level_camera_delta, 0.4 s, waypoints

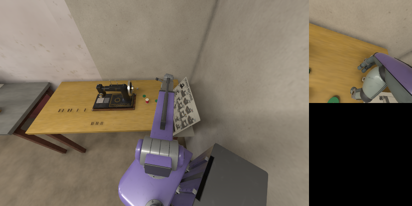R 69 784 772, -28 95 -15, 25 22 94, 51, tips 15 14 122, 24 80 123, 6 81 123, -9 32 79, -18 32 70. Base. Head -55 52. Camera 1670, 0 79 61, 100 0 0

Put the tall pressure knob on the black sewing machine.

R537537513520475471501t501500500i500501500r500500499l500500501 B500500500
